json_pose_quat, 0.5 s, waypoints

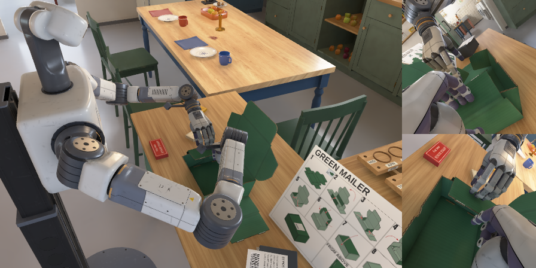R 501 -60 889, 0 -3 -100, 13 99 -3, 71, tips 15 -12 123, 15 104 124, 6 44 74, -10 40 67, -21 39 60. L 492 104 873, 0 -35 -94, 0 94 -35, 44, tips 15 -17 125, 21 -74 125, 4 -78 125, -13 -77 122, -27 -79 109. Base. Camera 123 -854 1700, 29 74 -60, 93 -38 -2
{"right": {"position": [0.501, -0.060, 0.889], "rotation": [0.003, 0.064, 0.998, -0.014], "gripper": 0.071, "thumb": [0.015, -0.012, 0.123], "index": [0.015, 0.104, 0.124], "middle": [0.006, 0.044, 0.074], "ring": [-0.010, 0.040, 0.067], "little": [-0.021, 0.039, 0.060]}, "left": {"position": [0.492, 0.104, 0.873], "rotation": [0.001, 0.001, -0.984, 0.178], "gripper": 0.044, "thumb": [0.015, -0.017, 0.125], "index": [0.021, -0.074, 0.125], "middle": [0.004, -0.078, 0.125], "ring": [-0.013, -0.077, 0.122], "little": [-0.027, -0.079, 0.109]}, "base": [0.000, 0.000, 0.000]}

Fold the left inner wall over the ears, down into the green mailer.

{"right": {"position": [0.483, -0.074, 0.908], "rotation": [0.000, 0.357, 0.934, -0.003], "gripper": 0.072, "thumb": [0.016, -0.013, 0.123], "index": [0.015, 0.105, 0.124], "middle": [0.006, 0.044, 0.075], "ring": [-0.010, 0.040, 0.066], "little": [-0.021, 0.039, 0.059]}, "left": {"position": [0.493, 0.103, 0.868], "rotation": [0.001, 0.002, -0.985, 0.172], "index": [0.020, -0.077, 0.126], "middle": [0.004, -0.077, 0.125]}, "base": [0.000, -0.001, 0.000]}
